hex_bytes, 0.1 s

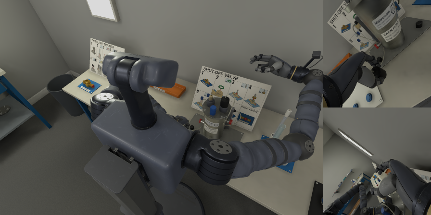R 354 545 688, -100 -1 -2, -2 0 100, 49, tips 15 15 124, 23 79 125, 6 79 125, -10 40 67, -21 39 60. L 17 948 636, 0 100 0, -69 0 -73, 32, tips 15 -22 125, 24 -67 125, 7 -72 126, -10 -41 58, -22 -42 51. Base. Camera 1034, -9 75 66, 99 12 0

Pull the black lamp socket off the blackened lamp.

8008008008008008007CB8008008008008008008008008008008008008008008007FC804892800800800D0E800800800800800800800800800800800800800800800800800800
